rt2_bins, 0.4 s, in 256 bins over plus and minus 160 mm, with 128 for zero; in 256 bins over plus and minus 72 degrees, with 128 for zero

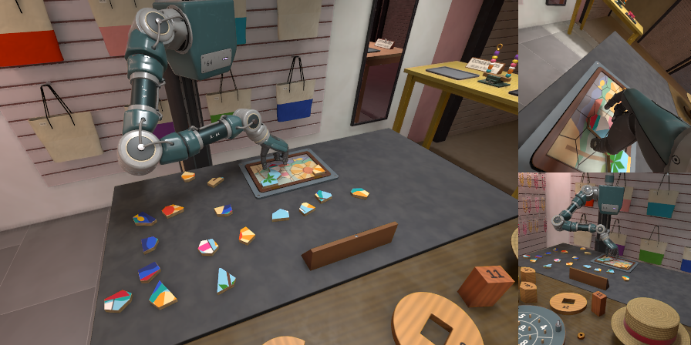R 328 43 34, -1 -1 -100, 50 87 -1, 43, tips 15 8 125, 15 87 125, 6 44 70, -10 40 61, -22 41 55. Base. Camera 806 -601 562, -53 62 -58, 77 64 -3

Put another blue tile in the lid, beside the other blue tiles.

0 153 99 145 128 128 121 138 128 128 128 128 127 128 128 128 131 128 128 129 127 128 129 128 128 128
